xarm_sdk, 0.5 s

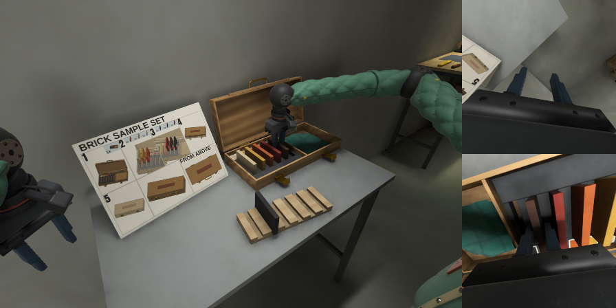R 740 -212 70, 0 -1 -100, 14 99 -1, 24. L 651 532 213, 0 0 -100, -46 89 0, 48. Camera 242 434 577, 65 -52 -56, -65 -76 -5
right.set_servo_cartesian([739.9, -211.7, 69.5, -179.7, 0.0, 172.0])
right.set_gripper_position(182)
left.set_servo_cartesian([650.6, 532.0, 213.3, -180.0, -0.1, -152.5])
left.set_gripper_position(370)

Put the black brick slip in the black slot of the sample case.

right.set_servo_cartesian([718.4, -180.3, 139.6, -180.1, 0.2, 171.0])
right.set_gripper_position(220)
left.set_servo_cartesian([650.3, 532.1, 213.6, -180.0, -0.1, -152.5])
